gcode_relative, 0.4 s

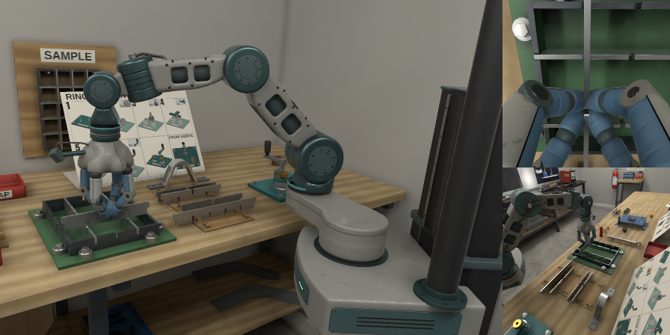R 592 -45 72, 1 -1 -100, -15 -99 1, 5, tips 0 -12 156, 13 0 156, 0 13 156, -12 0 156. Base. Camera 314 793 440, -3 -96 -29, -100 2 6

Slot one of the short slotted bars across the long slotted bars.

G91 G1 X0.1 Y0.2 Z-9.9 A0.0 B0.0 C0.0 S0.0
